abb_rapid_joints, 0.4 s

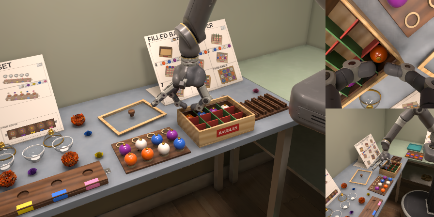R joints -33 41 -20 113 20 33 -46, 545 143 880, 4 2 -100, 87 50 4, 12, tips 0 -18 158, 30 124 157, 0 17 161, -30 125 157. Torso joints 822. Base. Camera -213 811 1455, 70 -51 -49, -62 -78 -7
MoveAbsJ [-33.0,40.8,-19.9,113.0,20.2,32.9,-45.8], vmax, fine, tool0;
g_MoveTo 12.0;
Set_thumb [0.0,-18.5,158.2];
Set_index [30.3,124.5,157.1];
Set_middle [0.0,16.8,160.5];
Set_ring [-30.3,124.5,157.1];
Set_torso [822.5];
Set_base [0.0,0.0,0.0];

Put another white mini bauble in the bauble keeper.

MoveAbsJ [-41.7,39.3,-23.2,113.2,19.8,36.1,-34.7], vmax, fine, tool0;
g_MoveTo 12.2;
Set_thumb [0.0,-18.3,158.4];
Set_index [30.3,124.8,156.8];
Set_middle [0.0,16.9,160.5];
Set_ring [-30.3,124.7,157.4];
Set_base [-0.1,0.0,0.0];
